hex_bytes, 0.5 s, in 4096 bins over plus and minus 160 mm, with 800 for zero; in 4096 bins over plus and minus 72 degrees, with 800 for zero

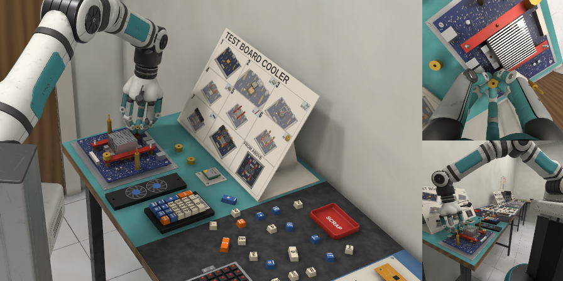R -156 1035 1603, -13 98 -15, -56 6 83, 15, tips 0 -16 146, 16 -6 148, 9 13 146, -8 12 146, -14 -4 145. Base. Camera 1085, 2 56 83, 100 -4 0

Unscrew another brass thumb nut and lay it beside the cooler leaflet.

7F88067F67F87FF1A3FFC80080080080080B7F47F57F27F0800800800800800800800800800
